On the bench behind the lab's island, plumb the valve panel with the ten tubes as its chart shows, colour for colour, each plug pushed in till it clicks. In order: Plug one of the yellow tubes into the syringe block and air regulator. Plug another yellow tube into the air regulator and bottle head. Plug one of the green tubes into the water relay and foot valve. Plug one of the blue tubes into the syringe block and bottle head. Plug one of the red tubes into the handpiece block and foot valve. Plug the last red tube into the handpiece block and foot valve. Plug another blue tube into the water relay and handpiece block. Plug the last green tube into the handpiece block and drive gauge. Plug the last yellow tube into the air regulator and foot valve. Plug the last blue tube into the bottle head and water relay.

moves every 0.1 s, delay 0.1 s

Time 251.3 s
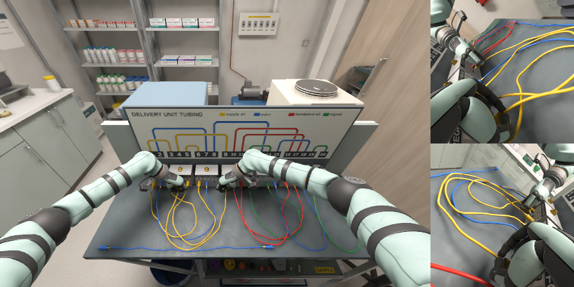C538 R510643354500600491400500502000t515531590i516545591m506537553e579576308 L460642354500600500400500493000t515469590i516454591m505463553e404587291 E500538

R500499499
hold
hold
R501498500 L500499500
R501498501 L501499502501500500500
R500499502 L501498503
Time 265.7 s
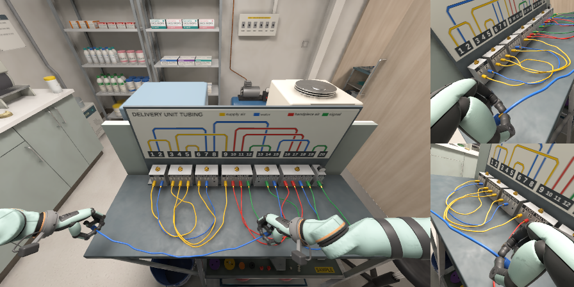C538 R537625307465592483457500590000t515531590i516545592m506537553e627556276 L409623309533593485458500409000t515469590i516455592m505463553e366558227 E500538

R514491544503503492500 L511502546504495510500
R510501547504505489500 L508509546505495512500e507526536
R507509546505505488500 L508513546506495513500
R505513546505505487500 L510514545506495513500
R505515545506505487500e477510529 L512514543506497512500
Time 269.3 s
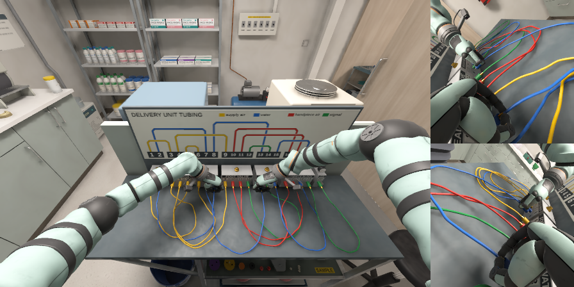C538 R548642355500600500400500504000t515531590i516545592m506537553e583540314 L498642354500600500400500493000t515469590i516455592m505463553e427589300 E500538

hold
R499500500500499500500 L500500500
R498502502 L500501502
R499502502e501509500 L500500503
R499500502e503507499 L500499503
R500498503e500505500 L500499502
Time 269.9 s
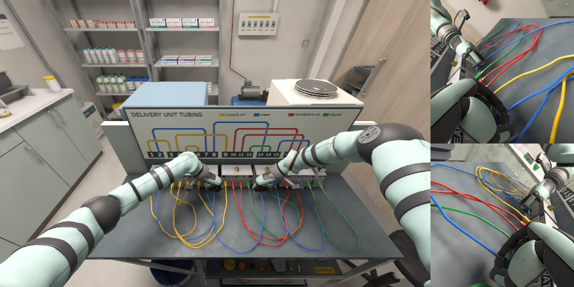C538 R548643356500600500400500504000t515531590i516545592m506537553e583542314 L498642355500600500400500493000t515469590i516455592m505463553e428588301 E500538

R500497503e500505500 L499498502
R499498502e499506501 L499498503501500500500
R499498502e499506501 L500498503
R500498504500500496500e496502501 L499499505500500504500
R501498506500500492500e492498502 L499499507500500508500
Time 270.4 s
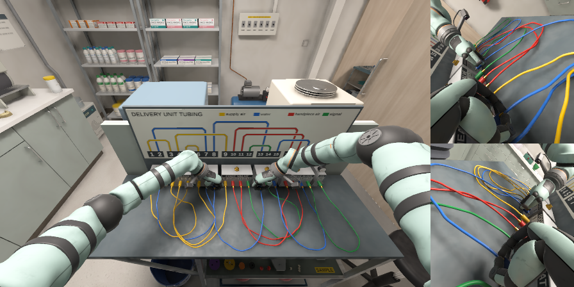C538 R547642358501600499400501504000t515531590i516545592m506537553e583544314 L498642357499600500400499493000t515469590i516455592m505463553e430588302 E500538

R500499508500500489500e485497505 L499499509500500511500
R499500511501500488500e482496505 L499500511500500512500
R500500513501500492500e487500503 L498500512500500508500
R501499514e494505502 L497500513500499503500
Re498504501 L496500513
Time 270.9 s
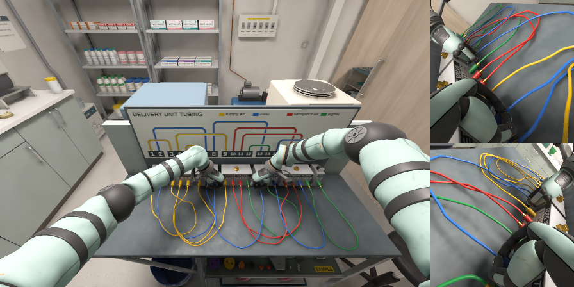C538 R548643362517599500401517503000t517531590i516545592m506537553e577543318 L498643362483599500402483494000t517470590i516455592m505463553e438583309 E500538

R500499513 L497500513
R500500513
L498501509
R501500505 L498499505
R500499501 L498499501
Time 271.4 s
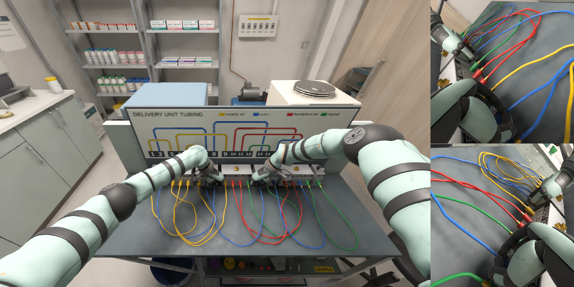C538 R548643363517599500401517503000t517531590i516545592m506537553e577544318 L498643362483599501402483493000t517470590i516455592m505463553e439582309 E500538

R500499501
R500499501e502501500
Re502503500
hold
hold
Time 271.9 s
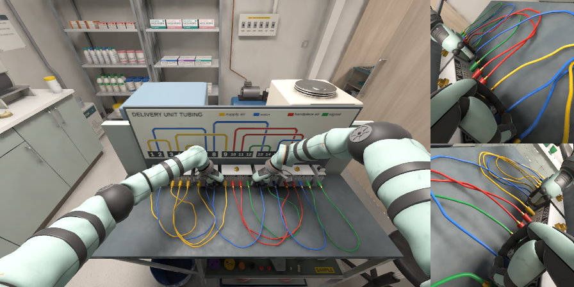C538 R548642361517599500401517503000t516531590i516545592m506537553e579542316 L498643361483599500402483493000t517470590i516456591m505463553e437583307 E500538

R500499499 L499499499m500499500
R500499498t499503499i500498498m500500501 L499499497t498497498i500502498m500500502
Rt499499500i500504499m500500505 L499499497t499501500i500496500m500501503
R500498498t499495501i499508500m500499507e502502500 L499497497t499504500i499492500m500501507
R500494497i499508501m500499505e504499499 L498490495i499492500m500501505
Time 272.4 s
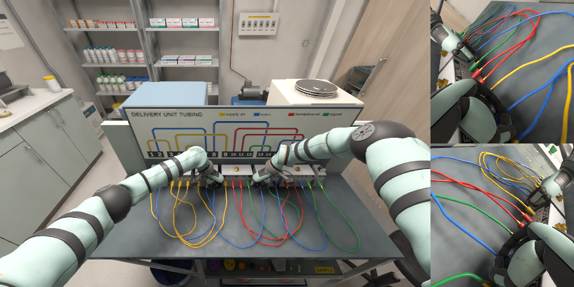C538 R548642360517599500402517503000t516530590i516547591m506537556e579541315 L498643359483599500402483493000t515470590i516453591m505463555e436583305 E500538

R500490495t499495501m499500505e506495498 L494483492t499504500m500500505
R503486489t500498500i500502500e513490495 L480484484500501499500t500502500m500500504
R507485482500500501500e520488492 L466489476500501497500
R512488475500499502500m500500501 L459493472
R516493470499499503500 L456495471499501497500i500501500
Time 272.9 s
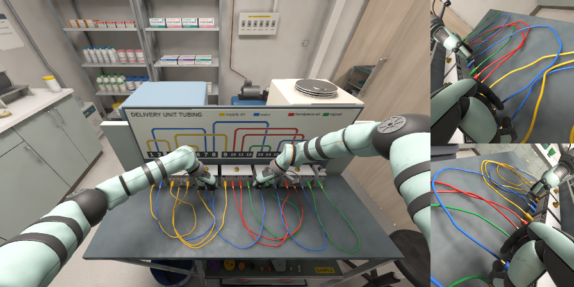C538 R551637354516599501401516504007t515526590i515553592m505537562e586536312 L487637351485599501401485494006t515474590i515446591m505464562e421583302 E500538

R518493470499499503500 L456494471499501497500
R518494470499499503500 L457495472499501497500
R518495469500499503500 L457496472
R518495469500499503500 L456495472499501498500
R518494469499499503500 L457495471499501497500
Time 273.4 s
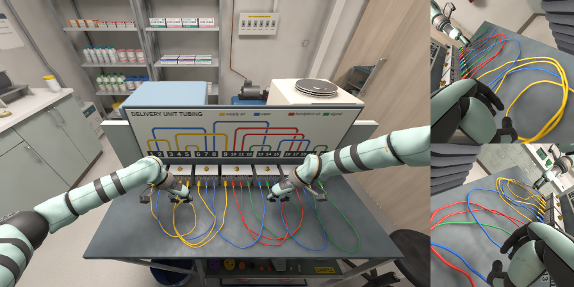C538 R561634337510599501401510502007t515526590i515553591m505536562e602531303 L464634335490599501401490495006t515474590i515447591m505464562e395583287 E500538

R518494469499499503500 L457495471499501497500e468492464
R517495469499499503500e527502474 L456495472499501497500
R518495470499499503500e528504470 L456495472499501497500
R519495470500499503500e526504468 L457495472499501498500
R517495470500499503500e523505468 L457496472499501498500
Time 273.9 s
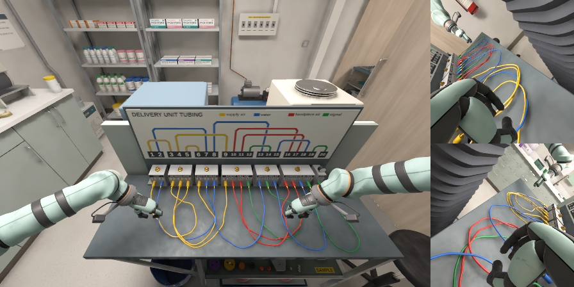C538 R571632321504600500400504500007t515526590i515553591m505536562e617530289 L441632320496600501400496497006t515474590i515447591m505464562e377577267 E500538

R516494473499499503500e519503470 L458495473499501497500
R514495477e514501475 L460496475
R510497483500500501500 L469497480500500499500
R506497489500500501500 L479497486500500499500
R503498494 L489498493
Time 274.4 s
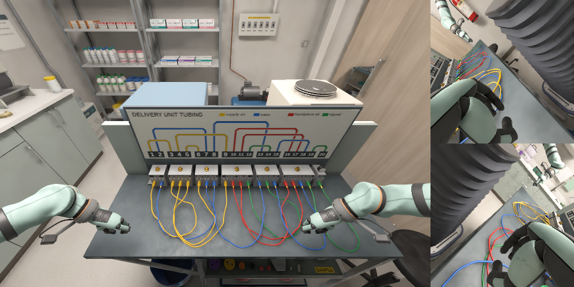C538 R578630310500600500400500499007t515526590i515553591m505536562e627531275 L421630307500600501400500498006t515474590i515447591m505464562e367564249 E500538

hold
hold
hold
hold
hold
hold
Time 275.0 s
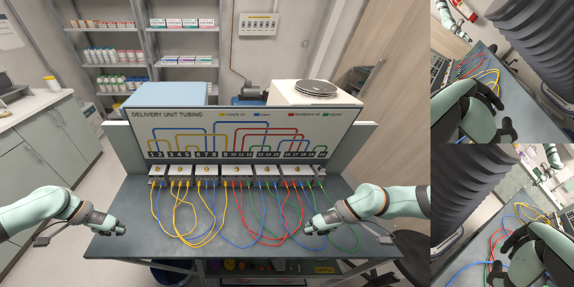C538 R579630309500600500400500499007t515526590i515553591m505536562e627531273 L419630306500600500400500498006t515474590i515447591m505464562e367562246 E500538

hold
hold
hold
hold
hold
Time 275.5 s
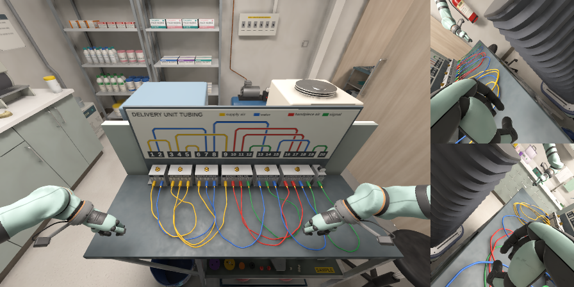C538 R579630309500600500400500499007t515526590i515553591m505536562e627531273 L419630306500600500400500498006t515474590i515447591m505464562e367563246 E500538

hold
hold
hold
hold
hold
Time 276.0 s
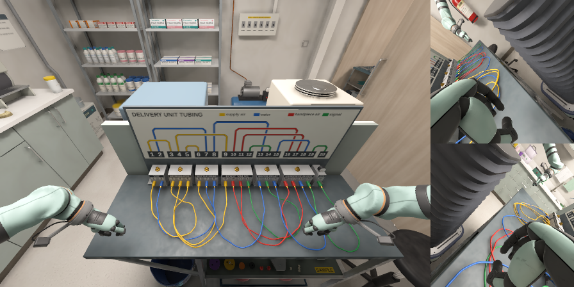C538 R579630309500600500400500499007t515526590i515553591m505536562e627531273 L419630306500600500400500498006t515474590i515447591m505464562e367563246 E500538

done
